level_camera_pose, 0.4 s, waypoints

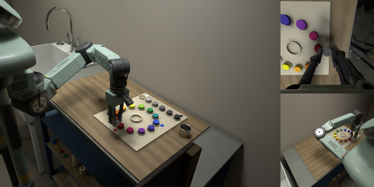R -52 592 763, 0 100 -1, -71 -1 -70, 28. Base. Camera 678, 5 51 86, 100 -9 0
R487648441500600499429499430028 B500500500

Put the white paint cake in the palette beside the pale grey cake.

R501648476500600500429500430020
